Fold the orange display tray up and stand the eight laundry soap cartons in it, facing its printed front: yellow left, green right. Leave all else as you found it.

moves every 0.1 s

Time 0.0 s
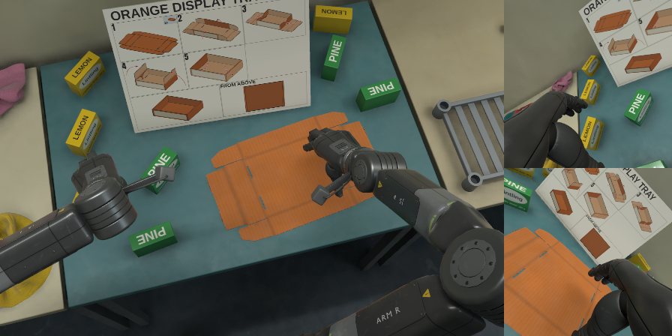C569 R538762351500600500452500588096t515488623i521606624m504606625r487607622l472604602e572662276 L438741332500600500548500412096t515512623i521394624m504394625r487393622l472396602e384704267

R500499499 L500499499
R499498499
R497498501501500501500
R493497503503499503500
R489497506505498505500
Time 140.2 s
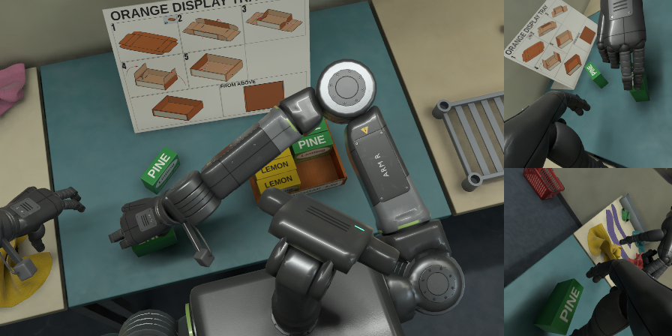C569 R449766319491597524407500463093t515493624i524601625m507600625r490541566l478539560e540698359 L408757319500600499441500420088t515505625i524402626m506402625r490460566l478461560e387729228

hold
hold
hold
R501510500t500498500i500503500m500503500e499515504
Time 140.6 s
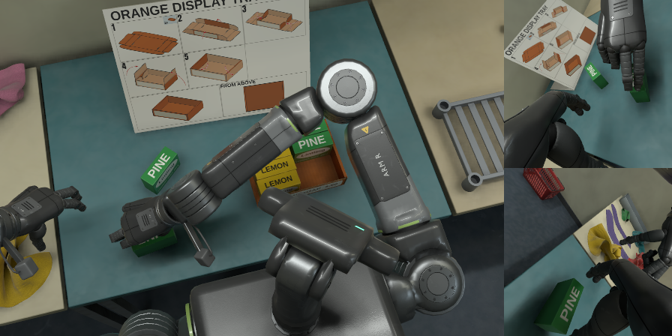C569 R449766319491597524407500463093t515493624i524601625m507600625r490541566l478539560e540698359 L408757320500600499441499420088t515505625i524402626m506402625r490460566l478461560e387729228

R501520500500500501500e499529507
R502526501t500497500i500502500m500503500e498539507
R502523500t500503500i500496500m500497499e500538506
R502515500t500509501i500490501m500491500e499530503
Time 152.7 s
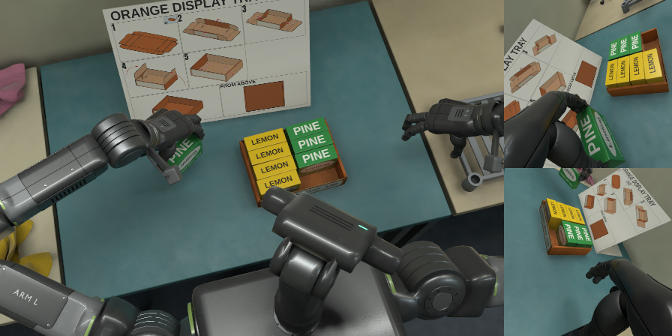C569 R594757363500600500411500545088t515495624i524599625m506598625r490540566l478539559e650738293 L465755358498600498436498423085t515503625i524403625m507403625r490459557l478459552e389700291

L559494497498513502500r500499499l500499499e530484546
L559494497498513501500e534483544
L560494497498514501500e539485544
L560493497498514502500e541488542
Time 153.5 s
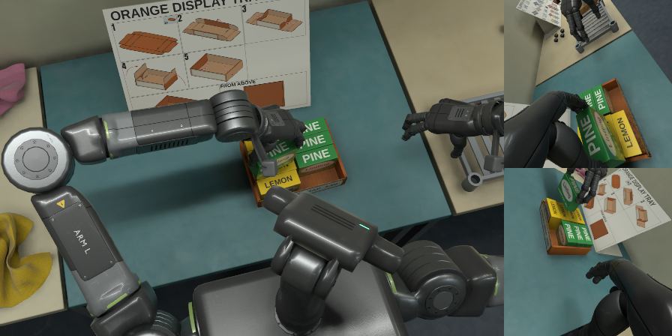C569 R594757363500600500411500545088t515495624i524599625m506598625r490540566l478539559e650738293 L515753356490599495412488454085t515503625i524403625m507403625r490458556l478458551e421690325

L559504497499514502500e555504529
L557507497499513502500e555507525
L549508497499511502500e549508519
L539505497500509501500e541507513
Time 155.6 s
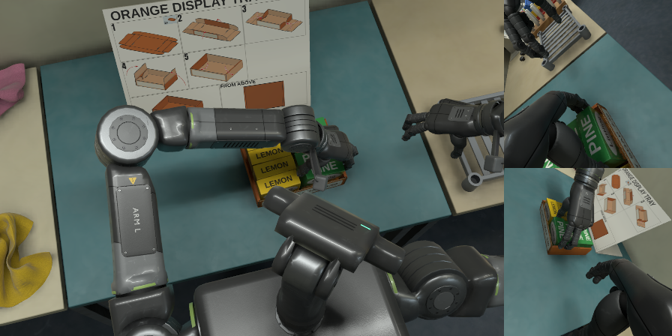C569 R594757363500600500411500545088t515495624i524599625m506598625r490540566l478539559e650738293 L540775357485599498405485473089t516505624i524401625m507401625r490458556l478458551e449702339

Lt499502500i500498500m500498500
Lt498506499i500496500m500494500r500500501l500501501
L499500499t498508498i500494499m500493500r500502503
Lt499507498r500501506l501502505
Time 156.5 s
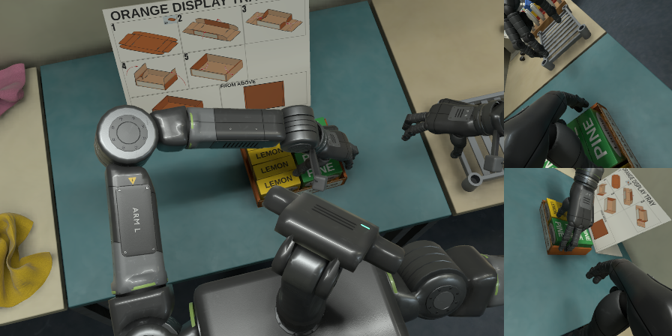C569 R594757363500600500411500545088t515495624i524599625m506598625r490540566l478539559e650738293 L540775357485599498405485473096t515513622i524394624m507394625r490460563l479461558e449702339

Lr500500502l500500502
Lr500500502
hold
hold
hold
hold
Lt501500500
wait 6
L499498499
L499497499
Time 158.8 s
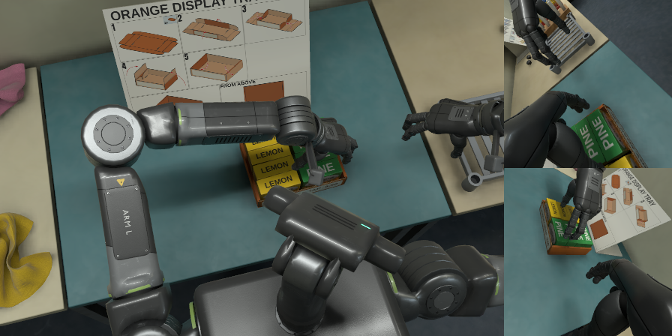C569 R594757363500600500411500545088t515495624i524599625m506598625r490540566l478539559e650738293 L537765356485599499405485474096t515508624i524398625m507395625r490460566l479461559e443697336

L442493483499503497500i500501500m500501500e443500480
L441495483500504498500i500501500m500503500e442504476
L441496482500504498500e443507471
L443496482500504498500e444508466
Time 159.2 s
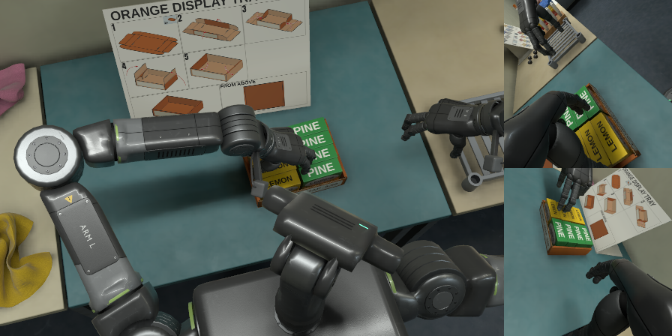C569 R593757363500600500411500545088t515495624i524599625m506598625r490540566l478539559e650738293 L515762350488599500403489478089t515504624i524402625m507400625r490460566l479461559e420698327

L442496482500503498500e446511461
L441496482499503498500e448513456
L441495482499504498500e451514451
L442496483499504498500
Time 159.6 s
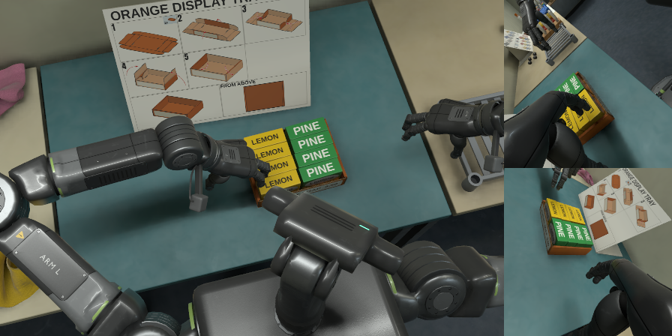C569 R594757363500600500411500545088t515495624i524599625m506598625r490540566l478539559e650738293 L490760342493600500402493483088t515505624i524402625m507401625r490460566l479461559e399703309

L442495483500504498500
L442496482500504498500
L441495482499504498500e473514441
L441496483499504498500
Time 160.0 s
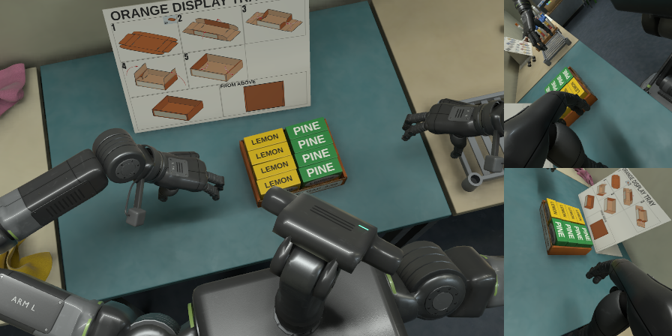C569 R594757363500600500411500545088t515495624i524599625m506598625r490540566l478539559e650738293 L467759335496600501401496489088t515505624i524402625m507401625r490460566l479461559e385710286

L442495484499503498500
L443496484499503498500
L450496486499503498500
L461497489499503498500
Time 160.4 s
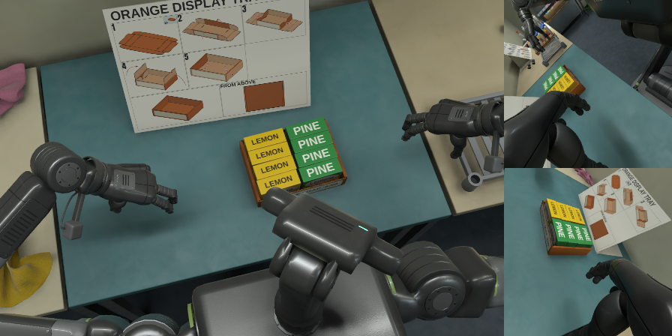C569 R594757363500600500411500545088t515495624i524599625m506598625r490540566l478539559e650738293 L446757328500600500400500493088t515505624i524402625m507401625r490460566l479461559e380715265

L477498494
L491499499
hold
hold
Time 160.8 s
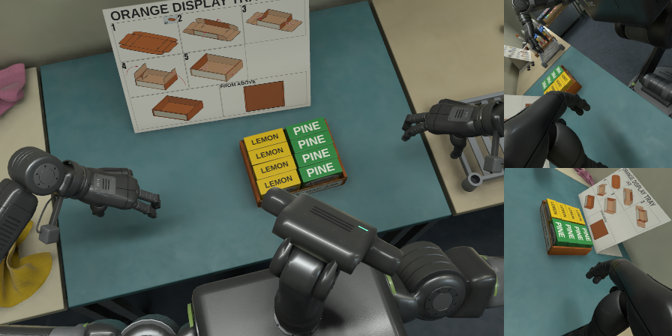C569 R594757363500600500411500545088t515495624i524599625m506598625r490540566l478539559e650738293 L440757326501600500400501494088t515505624i524402625m507401625r490460566l479461559e380716261

hold
hold
hold
hold
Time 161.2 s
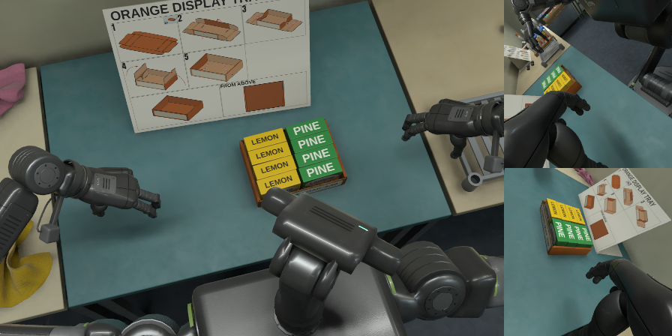C569 R594757363500600500411500545088t515495624i524599625m506598625r490540566l478539559e650738293 L440757326500600500400500494088t515505624i524402625m507401625r490460566l479461559e380716261

hold
hold
hold
hold
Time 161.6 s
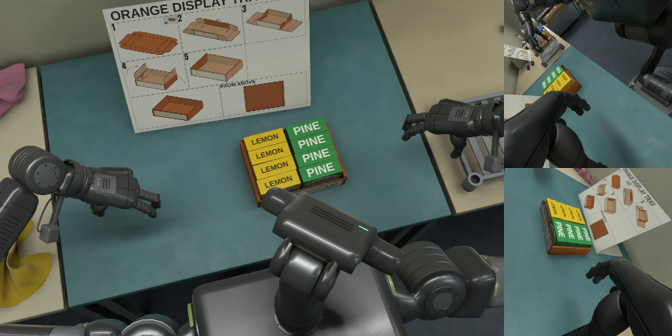C569 R594757363500600500411500545088t515495624i524599625m506598625r490540566l478539559e650738293 L440757327500600500400500494088t515505624i524402625m507401625r490460566l479461559e380716261

done
